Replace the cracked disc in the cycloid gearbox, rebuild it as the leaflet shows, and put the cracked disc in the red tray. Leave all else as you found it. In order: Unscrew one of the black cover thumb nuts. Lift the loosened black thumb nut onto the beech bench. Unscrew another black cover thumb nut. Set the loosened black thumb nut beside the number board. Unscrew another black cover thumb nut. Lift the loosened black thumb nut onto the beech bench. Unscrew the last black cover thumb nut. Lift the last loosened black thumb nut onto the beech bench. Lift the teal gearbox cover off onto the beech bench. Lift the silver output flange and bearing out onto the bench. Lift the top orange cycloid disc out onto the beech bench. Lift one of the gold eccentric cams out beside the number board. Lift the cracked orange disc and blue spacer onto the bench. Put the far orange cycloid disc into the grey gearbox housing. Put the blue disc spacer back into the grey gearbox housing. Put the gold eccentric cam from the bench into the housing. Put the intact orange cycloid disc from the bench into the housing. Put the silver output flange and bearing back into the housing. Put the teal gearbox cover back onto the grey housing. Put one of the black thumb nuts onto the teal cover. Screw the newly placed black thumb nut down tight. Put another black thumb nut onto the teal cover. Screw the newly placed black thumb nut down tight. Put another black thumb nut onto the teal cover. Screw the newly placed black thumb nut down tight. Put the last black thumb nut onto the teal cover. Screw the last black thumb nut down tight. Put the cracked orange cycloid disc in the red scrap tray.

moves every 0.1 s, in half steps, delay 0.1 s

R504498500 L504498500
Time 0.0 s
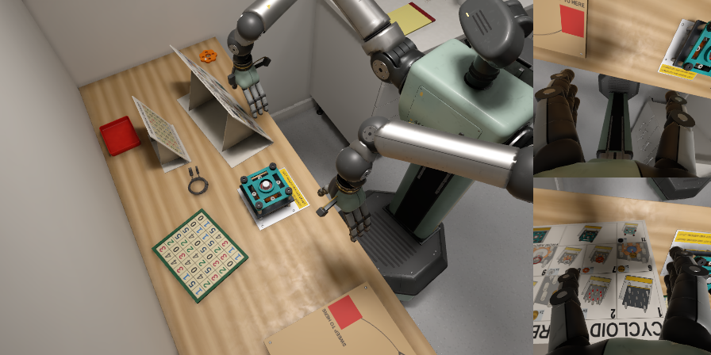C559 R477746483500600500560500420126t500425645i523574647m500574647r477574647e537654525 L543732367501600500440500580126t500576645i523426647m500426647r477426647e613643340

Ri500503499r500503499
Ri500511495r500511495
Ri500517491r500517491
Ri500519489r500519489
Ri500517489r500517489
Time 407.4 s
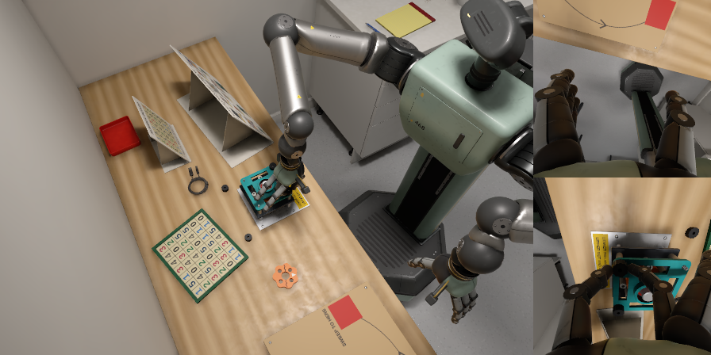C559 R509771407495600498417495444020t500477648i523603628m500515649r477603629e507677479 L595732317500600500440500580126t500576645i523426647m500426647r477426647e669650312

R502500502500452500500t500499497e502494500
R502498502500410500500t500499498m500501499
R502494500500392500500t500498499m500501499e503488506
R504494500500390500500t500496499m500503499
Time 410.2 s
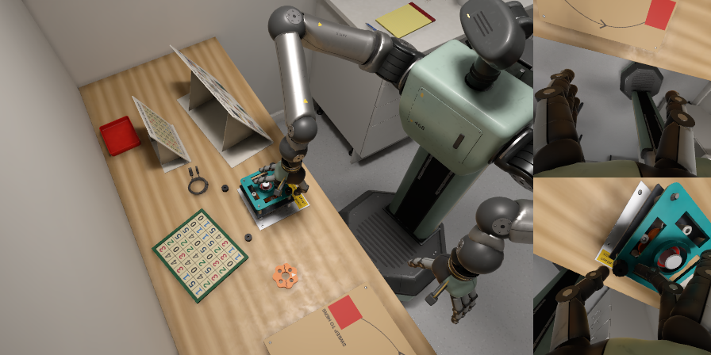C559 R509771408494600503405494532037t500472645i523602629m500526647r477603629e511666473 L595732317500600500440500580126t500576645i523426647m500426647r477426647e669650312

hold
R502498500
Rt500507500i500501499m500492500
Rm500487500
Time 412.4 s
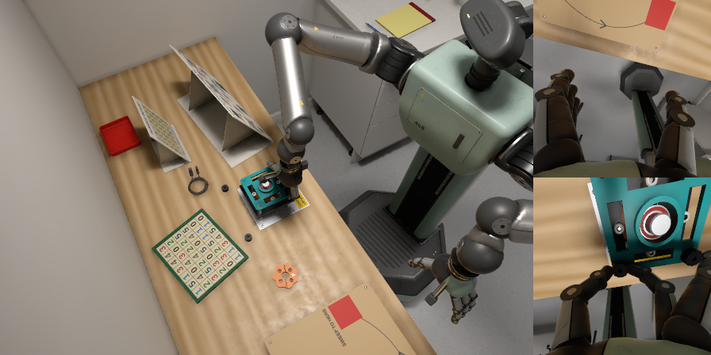C559 R510771408498600505472494596019t500478645i523603628m500515647r477603629e509671473 L595732317500600500440500580126t500576645i523426647m500426647r477426647e669650312

R502498502500612500500e500500498
R502498502500614500500e502496500
R502498500500614500500
R502498500500614500500
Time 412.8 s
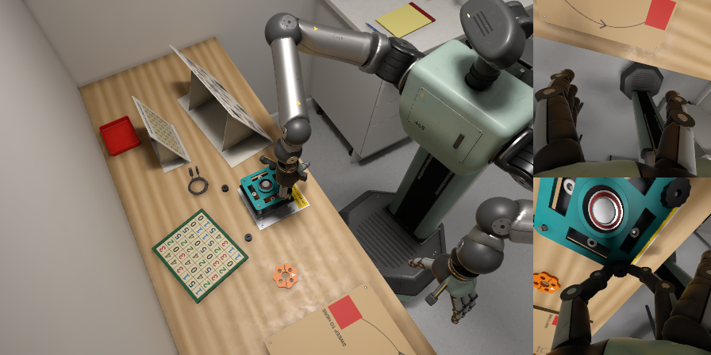C559 R510771408502600505553495585019t500478645i523603628m500515647r477603629e509672473 L595732317500600500440500580126t500576645i523426647m500426647r477426647e669650312

R502498500500612500500e495516510
R500498500500610500500e501496506
R500496500500612500500
R500496500500612500500t500501500m500496500e497510512
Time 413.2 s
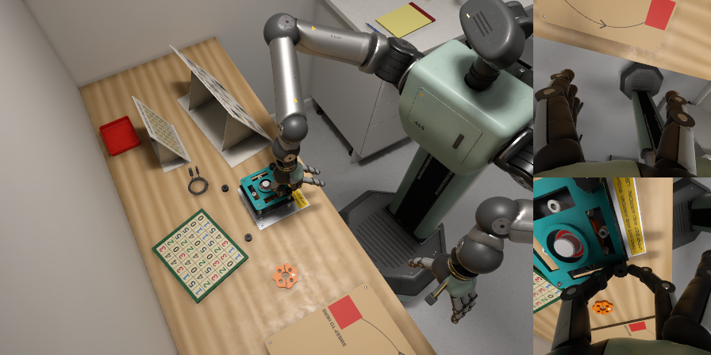C559 R510771408505600501598495518019t500478645i523603628m500515647r477603629e508674476 L595732317500600500440500580126t500576645i523426647m500426647r477426647e669650312

R500498500500614500500m500494499
R500498502500610500500m500492499
R500498502500612500500t500502500m500489497e499506506
R500498502500614500500t500504500m500486496e504490502
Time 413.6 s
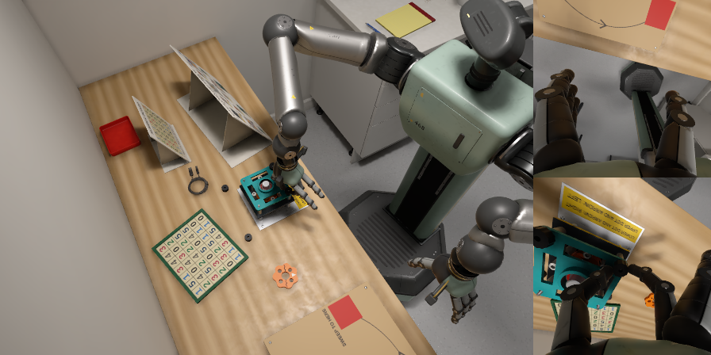C559 R510771407504600497578495438021t500478645i523603628m500516648r477603629e507678479 L595732317500600500440500580126t500576645i523426647m500426647r477426647e669650312

R500500500500612500500t500505499m500484494
R498500502500614500500e498506502
R496500502500614500500t500503498m500497497e503492494
R496500504500614500500t500505497m500496496e503490494
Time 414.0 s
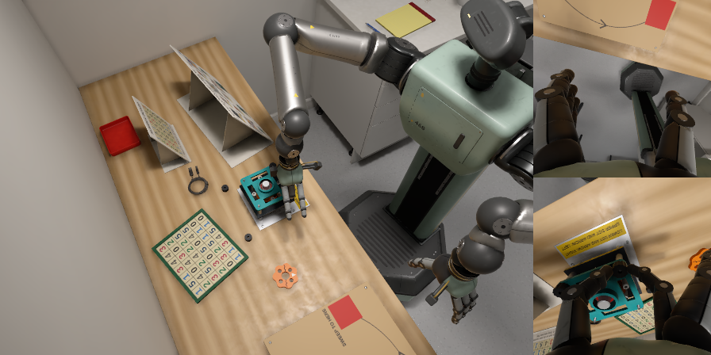C559 R510771407500600495506495400020t500477646i523603628m500514648r477603629e507677480 L595732316500600500440500580126t500576645i523426647m500426647r477426647e669650312

R500500504500612500500t500507496
R502498504500612500500t500508496m500493496e497508492
R502498502500606500500t500509497m500491497
R502498500500568502500t500509498m500488497
